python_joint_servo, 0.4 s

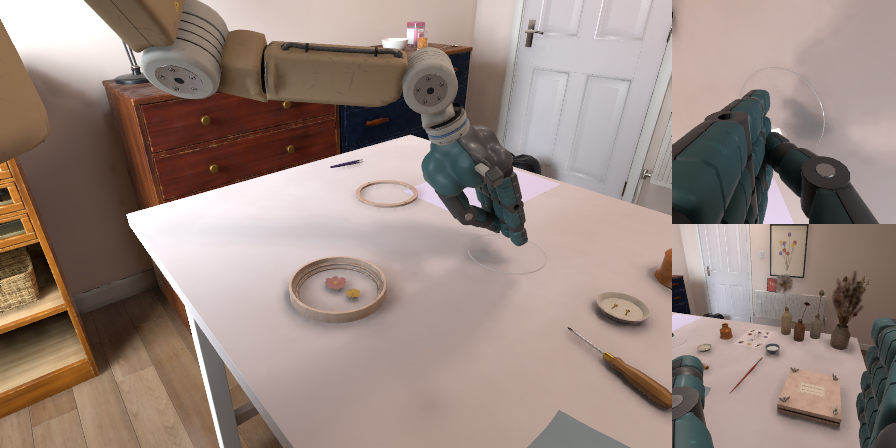R joints 29 27 58 112 -65 -1, 689 -198 296, 50 86 -7, 86 -50 3, 156, tips 0 -96 181, 43 93 184, 14 93 184, -14 93 184, -43 93 184. L joints -1 44 85 35 -60 22, 483 576 65, 42 17 -89, -83 -34 -45, 0, tips 0 -12 180, 43 -24 197, 14 -25 197, -14 -25 197, -43 -24 197. Torso joints 745. Camera 350 -106 422, -15 87 -47, 99 16 -4
right.servo_j([0.504, 0.468, 1.019, 1.946, -1.140, -0.013])
right.gripper.move(0.156)
right.move_thumb(0.000, -0.096, 0.181)
right.move_index(0.043, 0.093, 0.184)
right.move_middle(0.014, 0.093, 0.184)
right.move_ring(-0.014, 0.093, 0.184)
right.move_little(-0.043, 0.093, 0.184)
left.servo_j([-0.018, 0.767, 1.486, 0.607, -1.048, 0.376])
left.gripper.move(0.000)
left.move_thumb(0.000, -0.012, 0.180)
left.move_index(0.043, -0.024, 0.197)
left.move_middle(0.014, -0.025, 0.197)
left.move_ring(-0.014, -0.025, 0.197)
left.move_little(-0.043, -0.024, 0.197)
torso.move(0.745)

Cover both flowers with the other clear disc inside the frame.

right.servo_j([0.502, 0.469, 1.022, 1.949, -1.141, -0.013])
left.servo_j([0.098, 0.712, 1.250, 0.620, -0.942, 0.212])
left.move_thumb(0.000, -0.040, 0.159)
left.move_index(0.043, -0.015, 0.196)
left.move_middle(0.014, -0.017, 0.196)
left.move_ring(-0.014, -0.017, 0.196)
left.move_little(-0.043, -0.015, 0.196)
